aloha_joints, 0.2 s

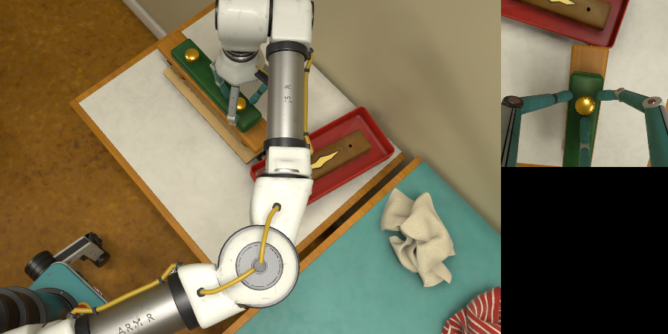R joints 98 32 -85 70 -90 97 71, 653 -134 137, 0 0 -100, -84 54 0, 43, tips 0 -28 200, 24 14 199, -24 14 200. Torso joints 279. Camera 314 -411 1018, 27 18 -94, 64 -76 3
[1.715, 0.554, -1.476, 1.220, -1.578, 1.693, 1.235, 0.24, 0.000, -0.028, 0.200, 0.024, 0.014, 0.199, -0.024, 0.014, 0.200, 0.279]

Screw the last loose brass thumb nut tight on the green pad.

[1.719, 0.552, -1.487, 1.214, -1.568, 1.688, 0.558, 0.24, 0.000, -0.028, 0.200, 0.024, 0.015, 0.199, -0.024, 0.014, 0.200, 0.280]
